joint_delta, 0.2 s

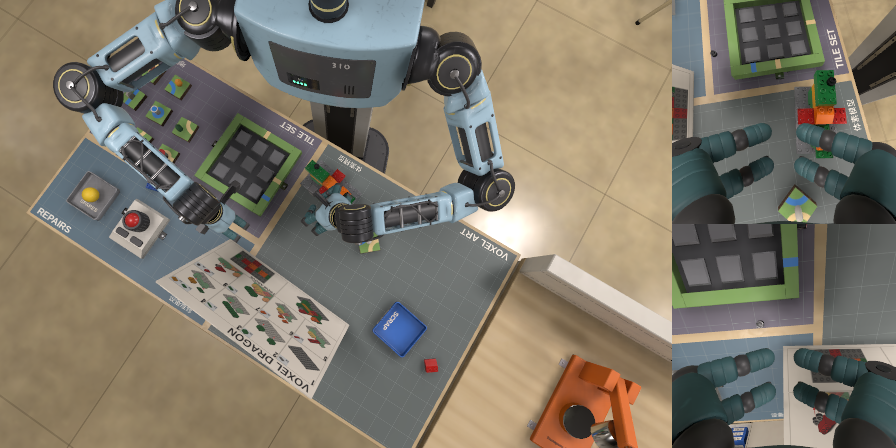R joints 73 57 -89 116 76 -82 -5, 412 -204 130, 0 0 -100, 41 91 0, 15, tips 19 -15 107, 19 16 107, -19 16 106, -19 -16 106. L joints 42 38 -59 118 80 -86 37, 329 26 151, -25 -43 -87, -86 51 0, 20, tips 19 18 109, 19 -18 109, -19 -17 109, -19 18 109. Torso joints 781. Base. Camera 510 110 1115, -15 -4 -99, -20 98 -1

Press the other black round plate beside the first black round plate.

R485519483496483528354505t500497502i500502502m500502502r500498502 L453545557486539569505499t500501500i500500500m500499500r500500500 B500500500
